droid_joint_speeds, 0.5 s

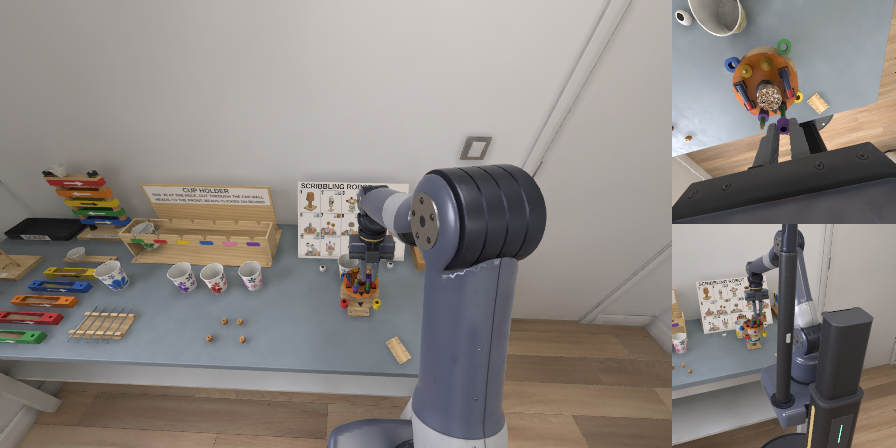R joints -11 33 84 2 74 10, 468 88 972, -19 -1 -98, 1 -100 1, 17. Torso joints 493. Base. Camera 26 158 1528, 76 3 -65, 5 -100 0

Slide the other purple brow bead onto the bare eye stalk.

[0.00, 0.03, 0.03, 0.00, -0.05, 0.00, 1.00, 0.000, 0.000, 0.000, 0.000]
